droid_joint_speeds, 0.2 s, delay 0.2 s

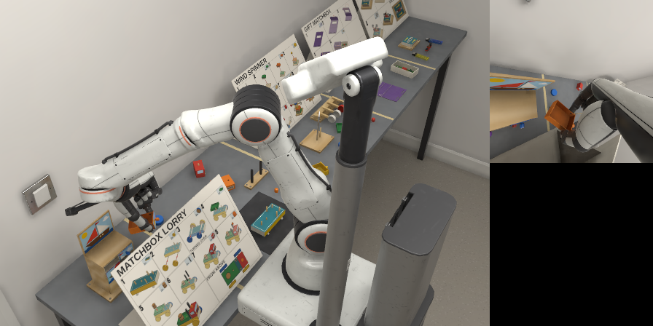R joints -33 18 105 -64 90 64, 514 143 197, -31 -20 -93, 66 -75 -6, 27, tips 21 34 177, 22 100 178, 9 64 91, -14 61 81, -31 58 73. Torso joints 585. Base. Camera -308 801 1279, 44 -61 -66, -82 -57 -2

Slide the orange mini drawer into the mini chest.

[-0.19, 0.38, -0.52, 0.08, 0.70, 0.19, 0.91, 0.000, 0.000, 0.000, 0.000, 0.000, 0.000, 0.000, 0.000, 0.000, 0.000, 0.000, 0.000, 0.000, 0.000, 0.000, 0.000, 0.000, 0.000, 0.00]
